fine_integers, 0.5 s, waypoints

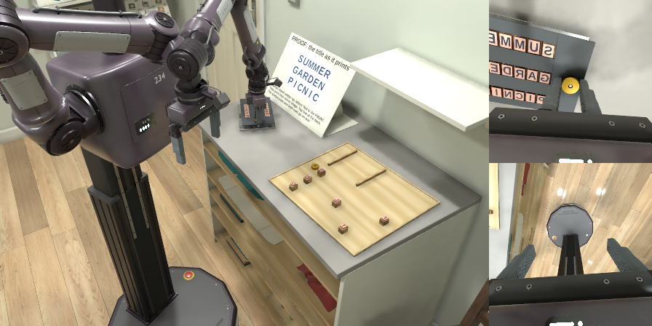R 306 -29 426, 0 0 -100, 0 -100 0, 110. L 11 619 51, 0 0 -100, 73 -69 0, 26. Base. Camera 887 -611 1004, -48 62 -62, 81 59 -4
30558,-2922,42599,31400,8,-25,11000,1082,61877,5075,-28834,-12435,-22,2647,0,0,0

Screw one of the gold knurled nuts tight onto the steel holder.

30615,-2936,42584,31411,7,-16,11000,1147,61877,5088,-31388,-1255,9,1491,1,5,-1
